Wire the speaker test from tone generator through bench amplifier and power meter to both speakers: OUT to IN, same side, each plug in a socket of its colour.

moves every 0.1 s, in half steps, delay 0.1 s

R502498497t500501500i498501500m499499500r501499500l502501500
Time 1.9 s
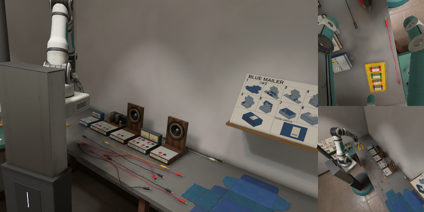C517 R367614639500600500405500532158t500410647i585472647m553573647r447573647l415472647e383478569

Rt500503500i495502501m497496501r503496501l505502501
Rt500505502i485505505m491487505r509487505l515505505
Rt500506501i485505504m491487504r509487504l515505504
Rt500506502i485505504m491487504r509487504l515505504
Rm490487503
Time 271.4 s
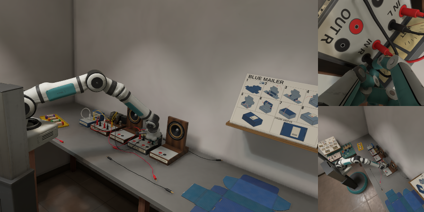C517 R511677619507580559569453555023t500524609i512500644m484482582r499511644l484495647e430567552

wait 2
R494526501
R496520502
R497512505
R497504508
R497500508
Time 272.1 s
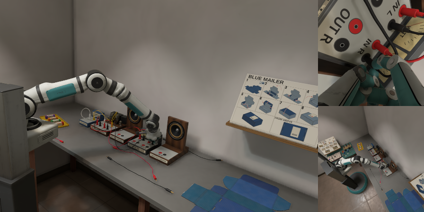C517 R511676619506580559569454555022t500524609i511498644m484482582r498509644l484495647e430567552

R497496505
R498496503i488505493r508491493
R496496502i489506493
R497496500i490507493
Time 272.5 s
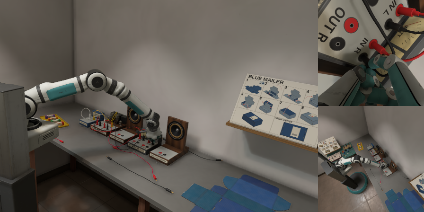C517 R511676620506581558570455556021t500524609i508495644m484482582r495506643l484495647e430566552

R497496500
hold
hold
Ri506498501r496505501
hold
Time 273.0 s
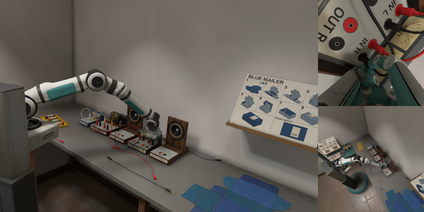C517 R511675621506581558570455556021t500524609i508495644m484482582r494506644l484495647e430566553

Ri506498500r496506500
Ri506498500r497506500
Ri504500501r497505502
Ri502501502r499503503
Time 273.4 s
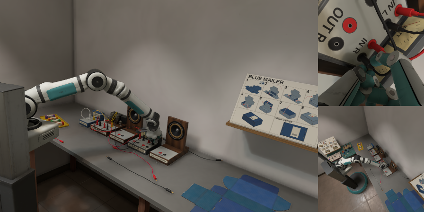C517 R511675621506581558570455556027t500524609i515493644m484482581r490513644l484495647e430566553

Ri501502502r500501502
Rr501499501
Ri499501501
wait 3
R496494492
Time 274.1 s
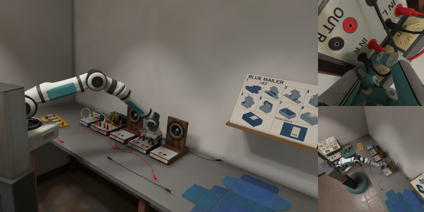C517 R511675621506581558570455556027t500524609i515494647m484482582r490513647l484495647e430566553

R494488481498498499500
R492478470495494494500
R488470465490490490500
R487464466482486487500
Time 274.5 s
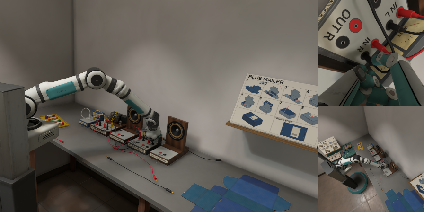C517 R510673617506582557568455558027t500524609i515495647m484482581r490513647l484495647e429563551

R487464471477482484500
R485466477477480481500
R484468481477480481500
R483466483476480483500
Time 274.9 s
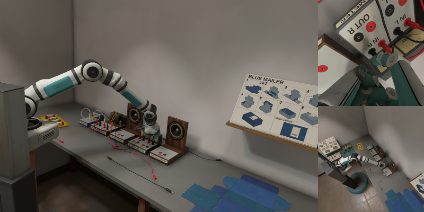C517 R508666610511589544552458574027t500524609i515495647m484482582r490513647l484495647e422551551

R483468483474480481500
R484470481475480480500
R481470482475480480500
R480472480476480483500
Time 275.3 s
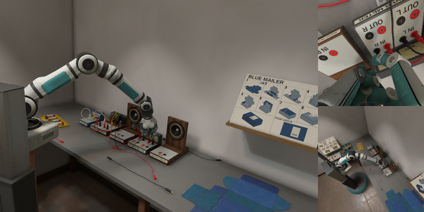C517 R505660606519594529534466588027t500524609i515495647m484482581r490513647l484495647e416542552

R478474482476480483500
R476478483475478480500
R474480481475478480500
R472482480477480481500
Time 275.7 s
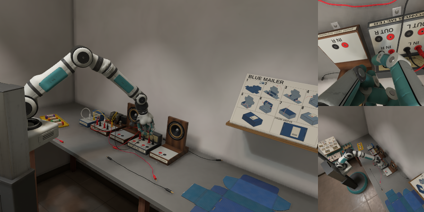C517 R501655602527595517518478596027t500524609i515495647m484482582r490513647l484495647e410537552

R472486480476480483500
R468488482474480481500
R468490482475480480500
R467490481475480480500
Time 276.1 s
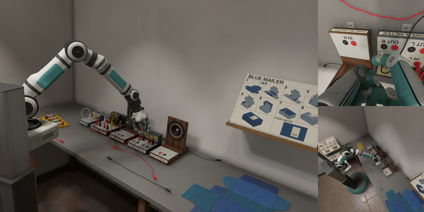C517 R495652598540591504498497600027t500524609i515495647m484482582r490513647l484495647e401530553

R466492478475480480500
R466492478475480480500
R468494480476480483500
R470494481476480483500
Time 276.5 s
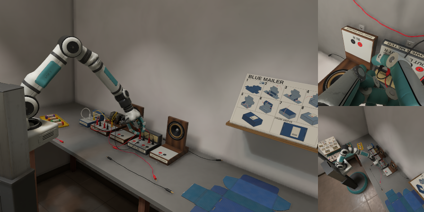C517 R488650593553584495484516597027t500524609i515495647m484482581r490513647l484495647e395526553

R471494482478482482500
R476494485483486486500
R484496491489490492500
hold
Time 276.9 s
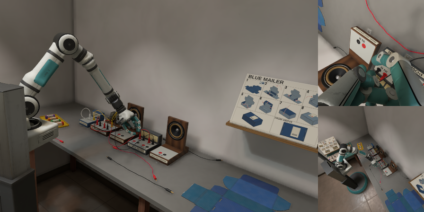C517 R483649590563577491476531592027t500524609i515495647m484482582r490513647l484495647e392524553

hold
R500498497
hold
hold
hold
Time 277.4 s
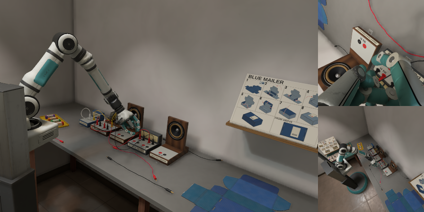C517 R482649590564576490475533591027t500524609i515495647m484482581r490513647l484495647e391524553

hold
R501500498
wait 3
B500498500
B499492500
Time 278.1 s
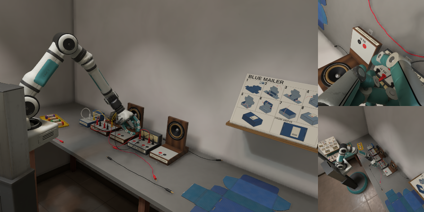C517 R483649590564576490475533591027t500524609i515495647m484482581r490513647l484495647e392524554

B498483500
B497474500
R503500495500500500500 B496466500
B494459500
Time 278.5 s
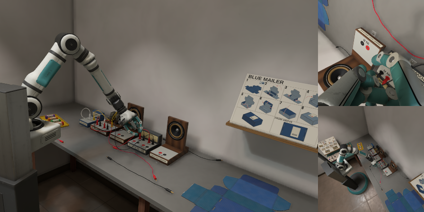C517 R488649587564576490475533591027t500524609i515495647m484482582r490513647l484495647e397524551

B493453500
B493448500
B493443500
B493440500
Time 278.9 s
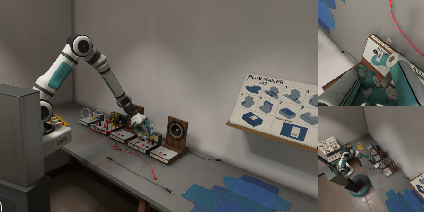C517 R509649576564576490475533591027t500524609i515495647m484482581r490513647l484495647e421524539

B492438500
B492437500
R500498497 B492437500
B492439500
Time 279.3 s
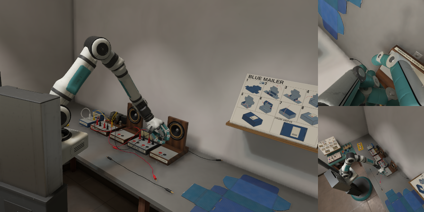C517 R530649566564576490475533591027t500524609i515495647m484482582r490513647l484495647e440524530

B492442500
B493446500
B493451500
B494457500
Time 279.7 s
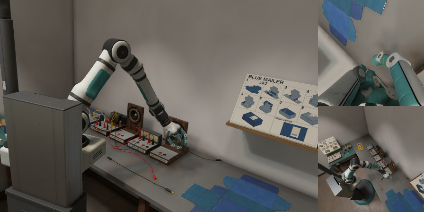C517 R554650554564576490475533591027t500524609i515495647m484482582r490513647l484495647e463524518

B495464500
B497471500
B498480500
B499489500
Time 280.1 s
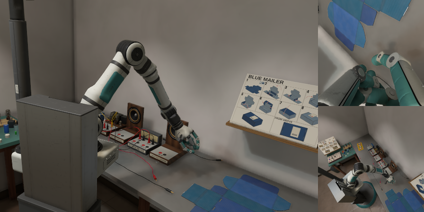C517 R569650547564576490475533591027t500524610i515495647m484481581r490513647l484495647e477524511

hold
hold
hold
hold
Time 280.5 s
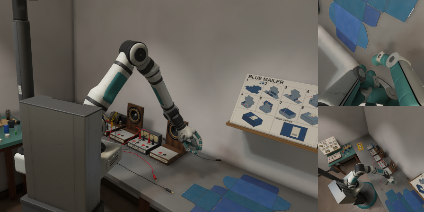C517 R571649546564576490475533591027t500524609i515495647m484482582r490513647l484495647e480524510

hold
hold
hold
R503504510497494498500
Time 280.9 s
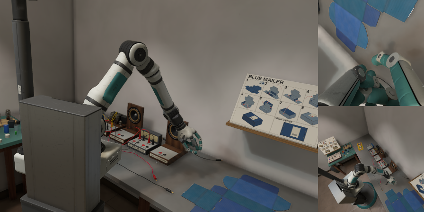C517 R571649546564576490475533591027t500524610i515495647m484481581r490513647l484495647e480524510

R508510523495488494500
R515516540491480491500
R520522551488472489500
R524526556486468485500
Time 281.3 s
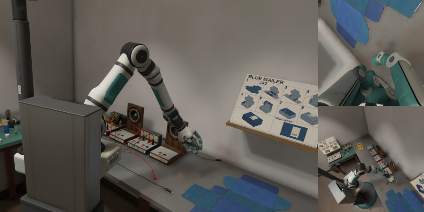C517 R573652551567573492468538587027t500524609i515495647m484482582r490513647l484495647e482527513

R524528559486468485500
R526528563486468485500
R529532565486468485500
R532536565487470488500
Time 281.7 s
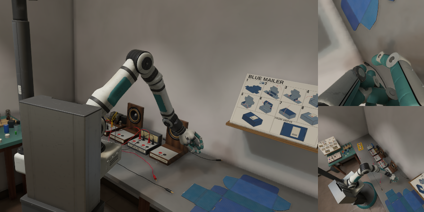C517 R580659566576565503452553570027t500524610i515495647m484481581r490513647l484495647e489538523

R533538563488474489500
R536540560493478490500
R536542556496482492500
R536540553496488495500
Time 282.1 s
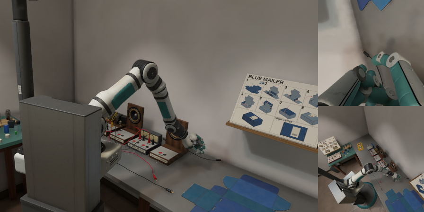C517 R588668581580559512445562556027t500524609i515495647m484482582r490513647l484495647e495551531

R536540550496490495500
R534540549496490495500
R533540546497492498500
R526530536497494498500
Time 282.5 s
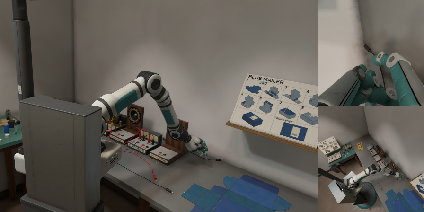C517 R596677592580557516443566550027t500524609i515495647m484482581r490513647l484495647e499565536

R518518523500496497500
R507506510
R502500501
R498498499500498500500
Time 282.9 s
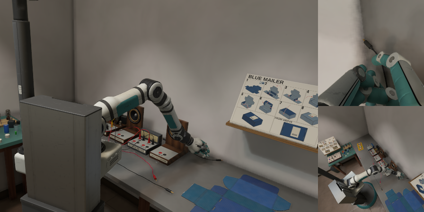C517 R599681597581557517443567548027t500524609i515495647m484482582r490513647l484495647e501569537

hold
hold
R508500499
R519504501
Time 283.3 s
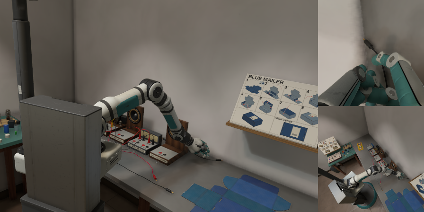C517 R599681597580557518442567547027t500524609i515495647m484482582r490513647l484495647e501569537

R532512503500498500500
R543516506
R548520505501496498500
R545520505
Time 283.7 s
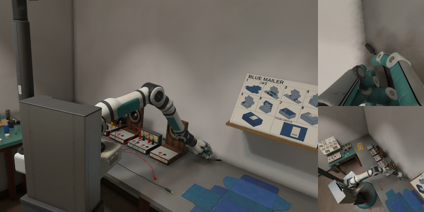C517 R607684598580557519442567547027t500524609i515495647m484482581r490513647l484495647e505578537

R536520504
R527520504500498500500
R513520502
R506518499
